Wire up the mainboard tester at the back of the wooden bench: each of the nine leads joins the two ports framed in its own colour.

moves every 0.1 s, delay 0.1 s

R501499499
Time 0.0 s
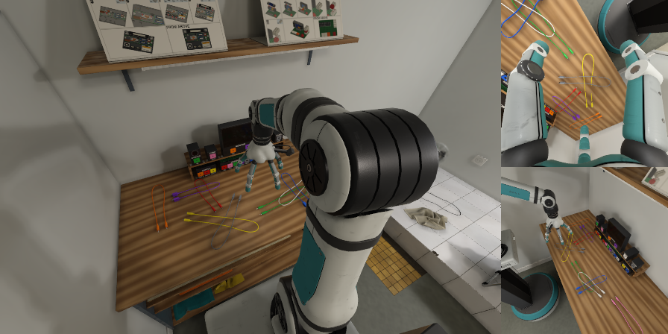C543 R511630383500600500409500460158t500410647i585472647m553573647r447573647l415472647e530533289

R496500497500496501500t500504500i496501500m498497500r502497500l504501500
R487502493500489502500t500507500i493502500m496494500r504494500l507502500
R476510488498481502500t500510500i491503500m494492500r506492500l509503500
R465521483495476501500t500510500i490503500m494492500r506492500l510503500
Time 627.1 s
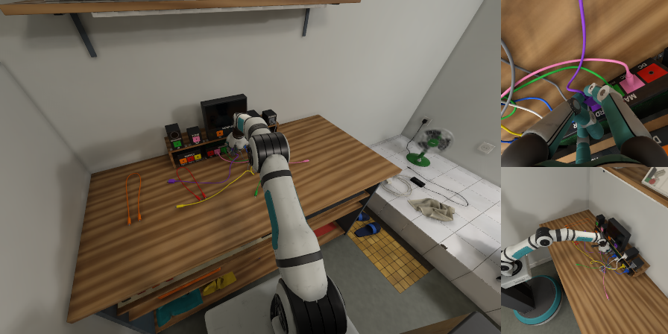C542 R478668467480593530457464583031t500528600i511497648m517512647r485514648l493498647e513580353

R498502504
R499500503
hold
hold
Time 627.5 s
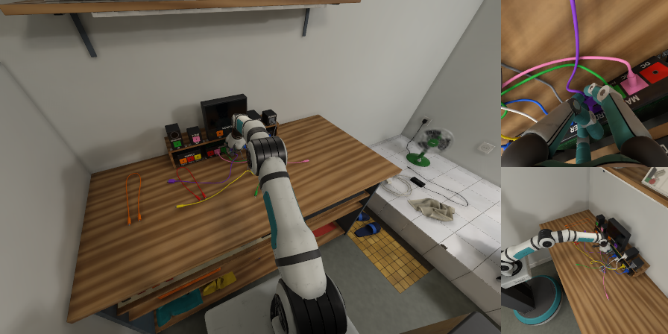C542 R476671469480593530457464583031t500528600i511497648m517512647r485514648l493498647e512584355

hold
hold
hold
hold
hold
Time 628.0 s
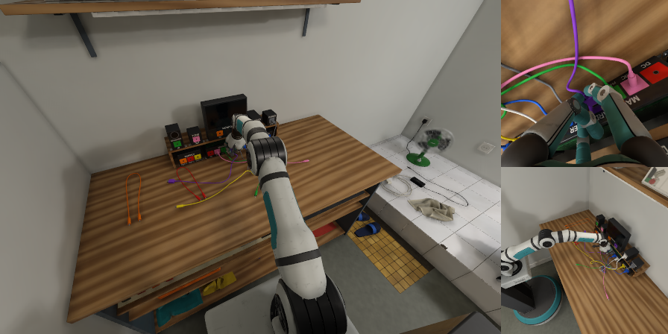C542 R476671469480593530457464583030t500528600i511497648m517512647r485514648l493498647e512584355

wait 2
R500498500500501499500
R500497501499501499500
R499498501
R500499501
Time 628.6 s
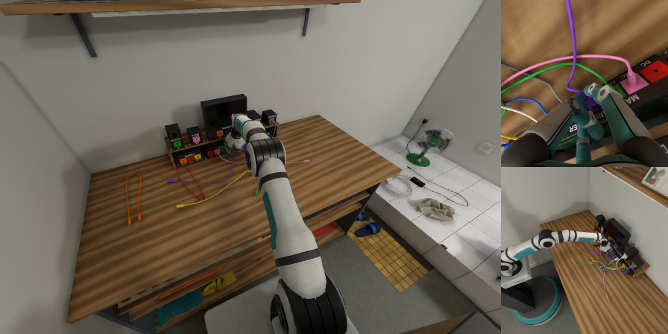C542 R476670470481594530458465584031t500528600i511497648m517512647r485514648l493498647e512585355

R500499501
R500499501
R499499502
R499498502
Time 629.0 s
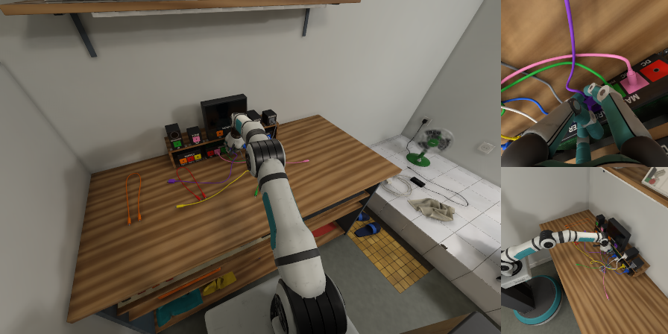C542 R476670470481594529458465584030t500528600i511497648m517512647r485514648l493498647e512587356

R499498502
R499498502
Ri498501497l502502498
Ri497502496l503503497
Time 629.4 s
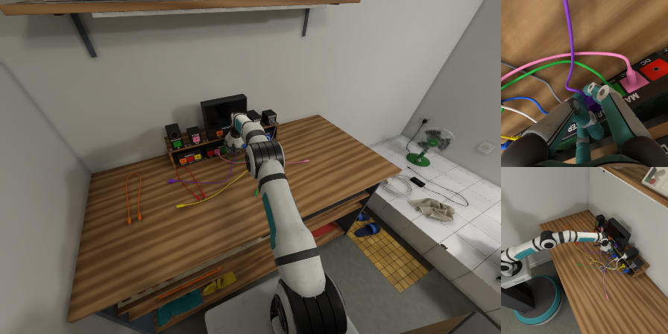C543 R474672469481594529458466584030t500528600i511496648m517511647r485513648l493497647e510590355

Rl504505495
Ri496504495r508500498l507507493
Ri495505496m488497496l509509492
Ri494506497l512511492
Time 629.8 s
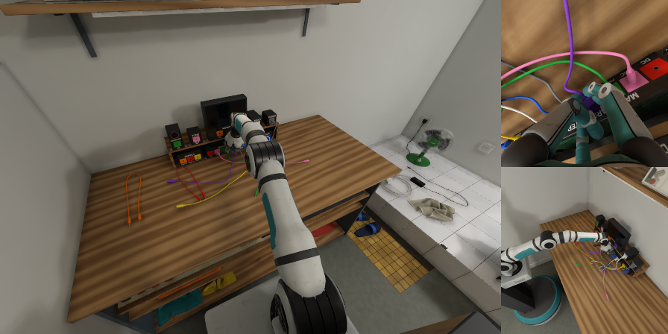C542 R475670471481594529458465584029t500528600i510496645m516510646r484513648l491496646e511588357

hold
hold
R499500501501499501500
R499501502
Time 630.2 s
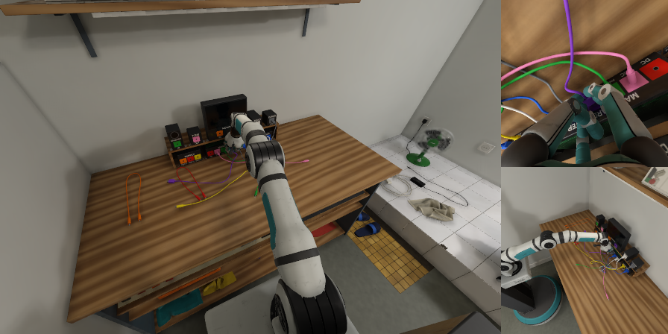C543 R474672470481594529458465584030t500528600i510497646m516511647r484514648l492497646e510590355

R499501503i499500501l504502499
R498501503l506502498
R498500503i498501500l508504496
R497499503i497503499m488499496l511507493
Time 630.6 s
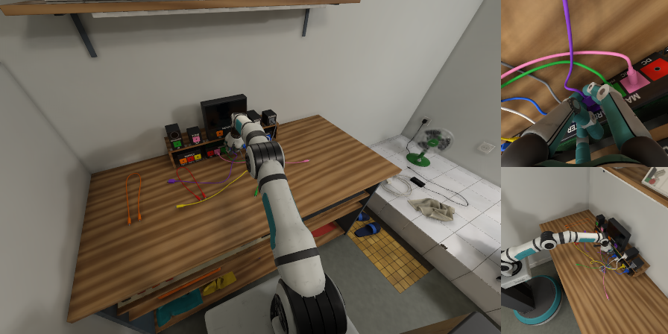C543 R474672470481594530457465583029t500528600i510495648m516509646r484513647l491495648e510591355

R497498504i497505498m488499497r508502499l513510491
R497498505i496507496l515513488
hold
hold
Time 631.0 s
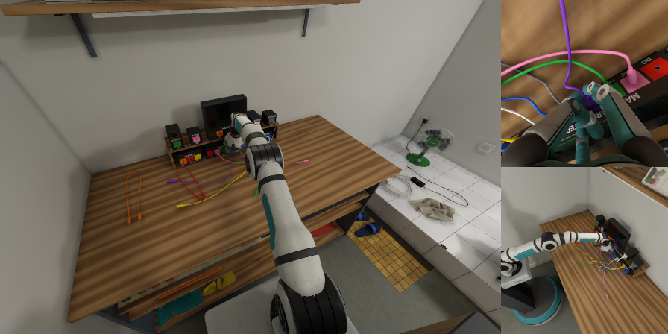C543 R473673471481594529457465583028t500528600i511495648m517509646r484512647l492495647e510593356

Ri498504498l503506497
Ri496505498l504509496
Ri495507497l505512495
Ri494510496l508516492
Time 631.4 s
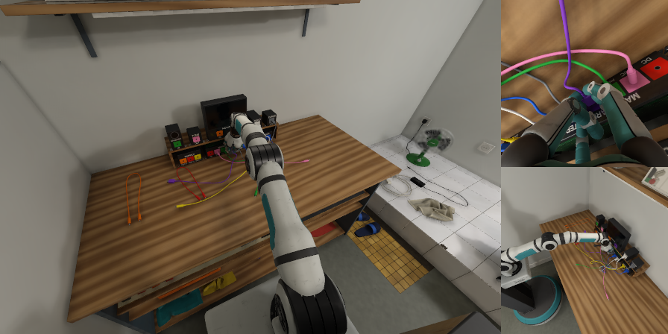C543 R473673471481594529457465583028t500528600i511494647m516508646r484511647l492494647e509593356

Ri493512495l510519490
Ri493514494l512521487
R497497504
R497497505
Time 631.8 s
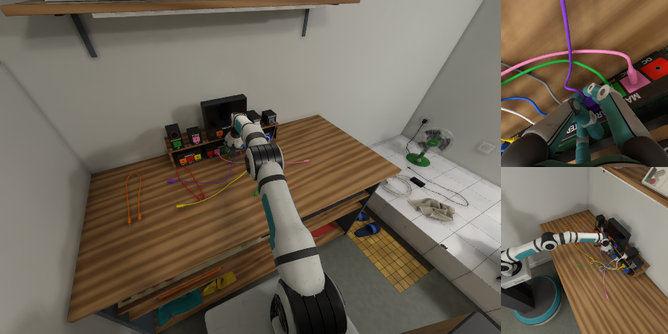C543 R473672471481594529457465583030t500528600i510498647m516510647r484514648l491498646e509593356

R497497505
R497497506
R497497506
R496496507i499498499l504500498
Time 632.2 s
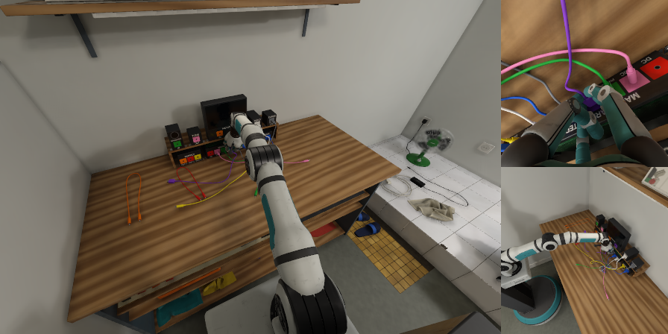C543 R473673472481594529457466584030t500528600i510498647m516511647r484514648l492498646e509595357

Ri499497499l507500498
Ri498498498l509502497
Ri497503497l511508495
Ri496507497l512513492
Ri495511496l513518489
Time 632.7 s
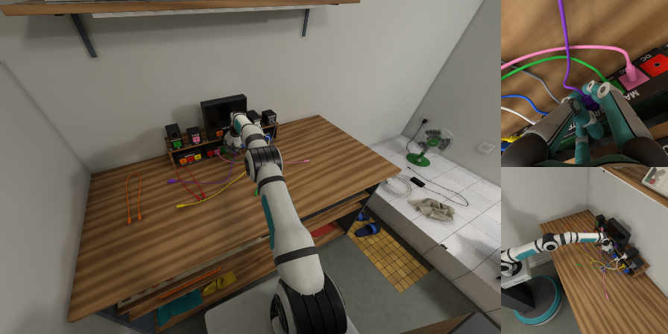C543 R473672472481594529457465583027t500528600i511493647m517507646r485510647l493493647e509596357

R497498504
hold
Ri498503500l501505498
R497498504i496506499l502508496
R498498502i494508498l503512494
R500499499i493511497l505516492
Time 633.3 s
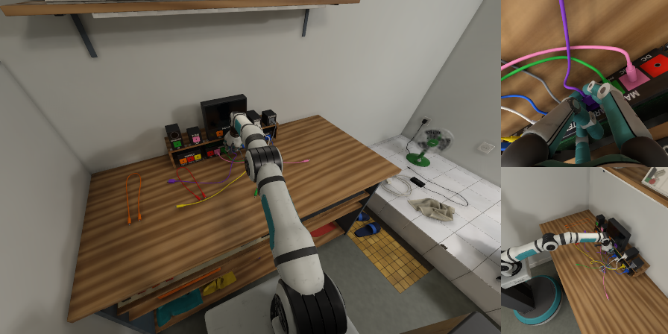C543 R472672472481594529457465583027t500528600i511494648m517507646r485510647l492493647e509596357

R501499497i493513495l508519490
R502498496i494514494r510501498l511520488
R503498495
R503497495
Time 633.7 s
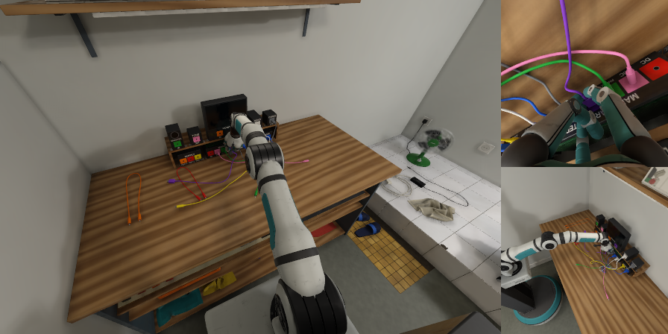C543 R473673470481594529457465583031t500528600i509500647m515512647r483515648l490500646e510591355

hold
R501496498
hold
hold
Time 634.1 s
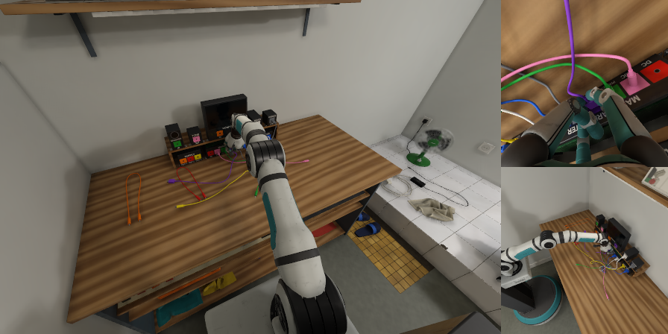C542 R475671471480593530457465583033t500528600i509505646m515514648r483517649l490504645e512587356

Ri511496501m504506500r495508500l492497500
Rm507509499r492511500l489496501
Ri511496501m507509499r493510499l489496501
Ri511496500m507510499r494508500l489496500
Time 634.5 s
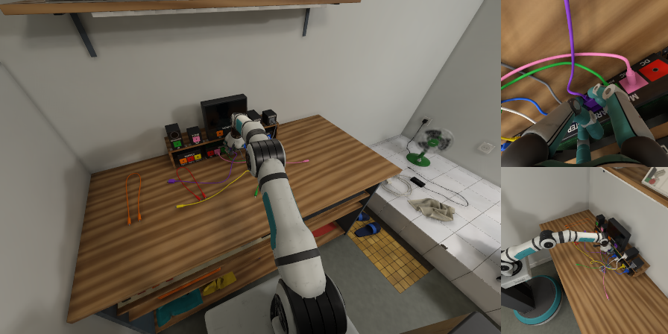C542 R475670471480593530457464583042t500528600i516502646m519519647r479524649l484502645e512587356

Ri506497500m504507501r498505500l493496500
Ri503498500m501503501r499505501l497498500
Ri500499500m499500501r501505502
Rr502504503
Rr503503503l501500500
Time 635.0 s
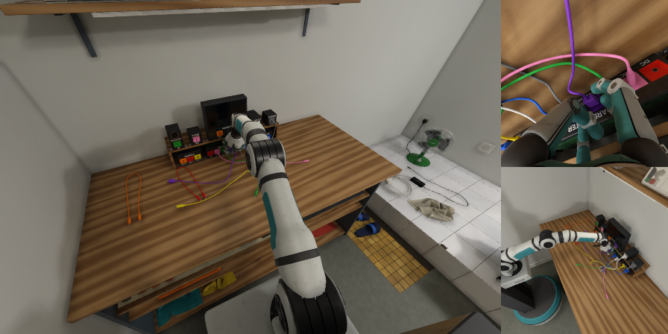C542 R475670471480593530457464583048t500528600i523499646m523526648r477526649l476499645e512586356

Rm499499500r504503503
Rr504502502
Rr503501500
Rr501500497
R501495497r496502497
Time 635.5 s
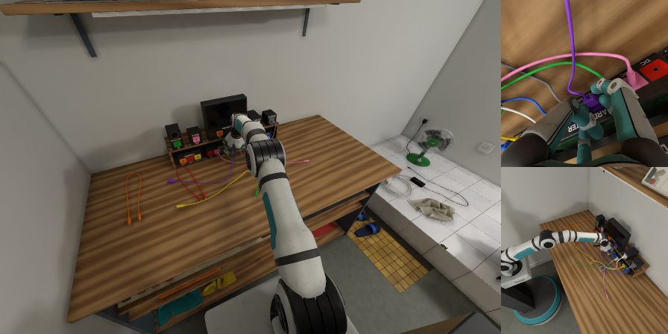C542 R475670471480593530457464583047t500528600i523499646m522525648r481526652l477499645e512587356

R502489495r491504497
R504482493i499499500r494502497l500499500
R506477490i499497501m499502500r500500499l501497501
R507473487i499496500m499502499r504500499l501496501
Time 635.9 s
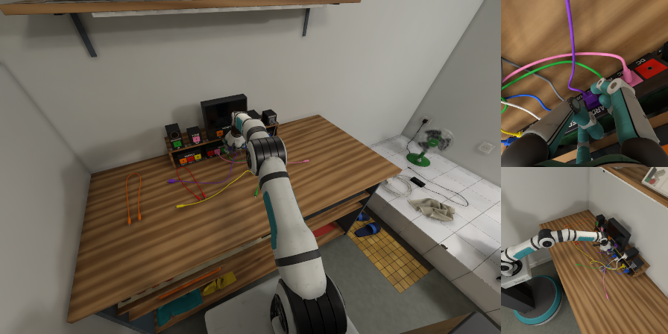C542 R476668470480593530457464583049t500528600i523499646m522525648r476527648l477499645e512583354

R507473485i499496500m499502499r504500500l501496501
R505483489
hold
R501500499m500501500r501500500
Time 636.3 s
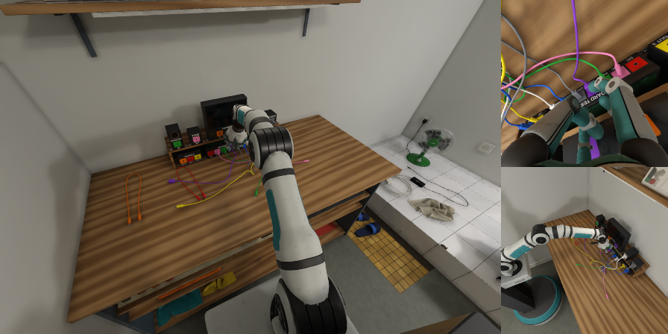C542 R478657465480593530457464583049t500528600i522495646m521527647r479528647l478494646e514572349

Ri500499500
R501498499
R501495499e500498501
R500489499e500492501
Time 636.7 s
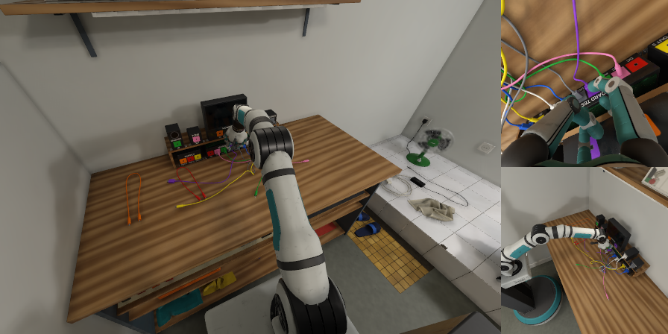C542 R478657464480593530457464583049t500528600i521493646m521528647r480528647l478494646e514573349

R500481500e500485501
R500476499e500481501
R501472499e500479500
R501475499e500480500
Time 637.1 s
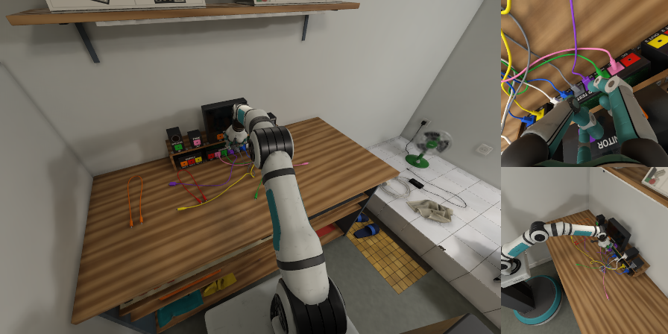C542 R481654461481593530458464583049t500528600i521493646m521528647r480528647l478494646e516570345

R501477500e500481501
R501478499e500481501
R501479499e500481501
R501479499e500481501
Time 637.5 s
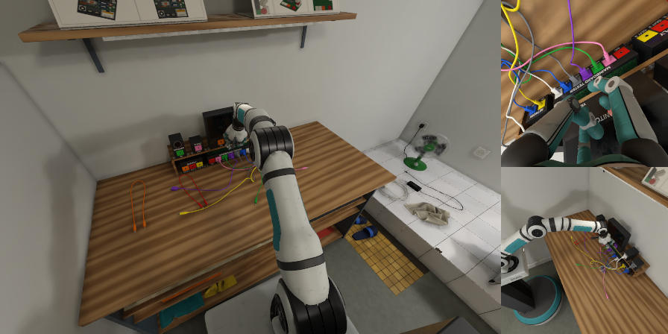C543 R478659463480593530457464583049t500528600i521493646m521528647r480528647l478494646e514576348

R500478499e500481501
R500478499e500481501
R501478499e500481501
R501479499e500482502
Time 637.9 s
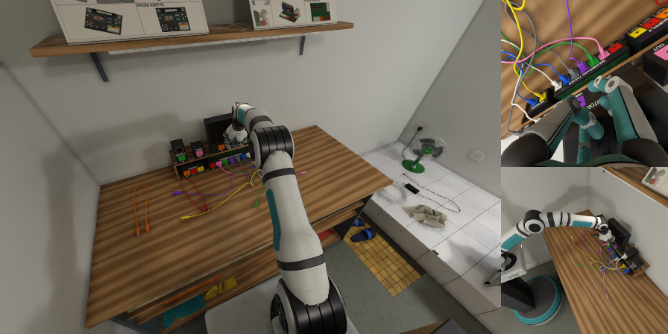C543 R479655464481593530458464583049t500528600i521493646m521528647r480528647l478494646e514572348

R501483499e500483502
R501490499e499488503
hold
hold
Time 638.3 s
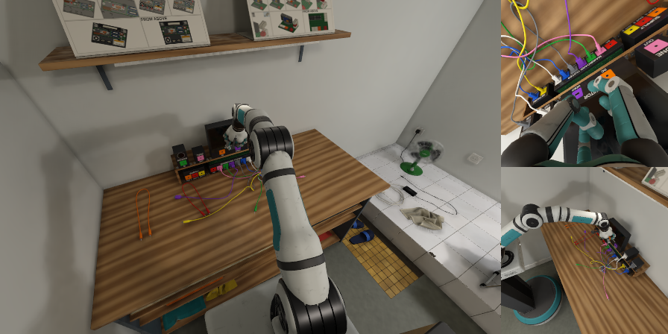C543 R477658463481593530458464583049t500528600i521493646m521528647r480528647l478494646e512574348

R500499499
hold
hold
B500496500
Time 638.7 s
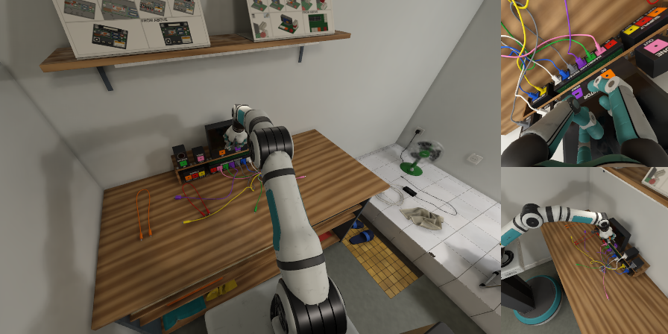C542 R480662467480593530457464583049t500528600i521493646m521528647r480528647l478494646e516577352

B501485500
B501469500
B502458500
B502457500
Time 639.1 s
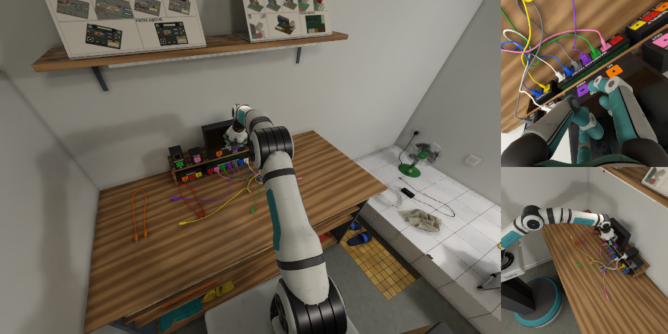C543 R480659466481593530458464583049t500528600i521493646m521528647r480528647l478494646e514574350

B502466500
B500483500
hold
hold
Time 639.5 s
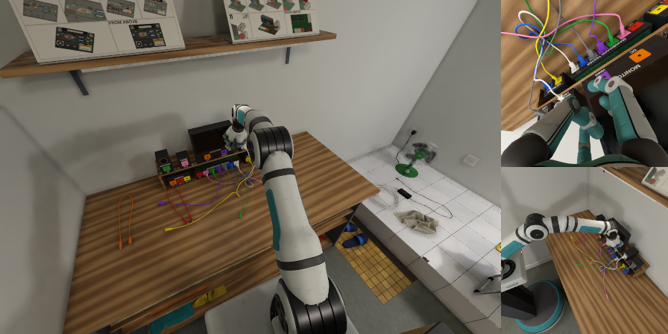C543 R473665460480593530458464583049t500528600i521493646m521528647r480528647l478494646e507580345

hold
hold
hold
hold
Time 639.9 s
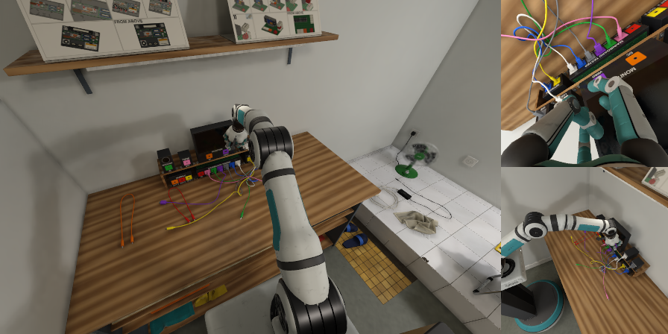C543 R479659469480593530457464583049t500528600i521493646m521528647r480528647l478494646e515575354

hold
hold
R500497494500492497500
R498496488500484495500
